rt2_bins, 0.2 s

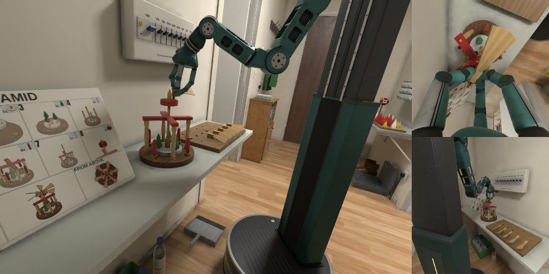R 554 -64 1024, 19 11 -98, -65 76 -4, 6, tips 0 -20 153, 6 3 152, -6 3 152. Base. Camera 605 722 1112, -20 -92 -32, -98 18 9

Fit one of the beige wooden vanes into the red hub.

0 128 128 126 129 129 129 255 128 128 128 128 128 128 128 128 128 128 128 128
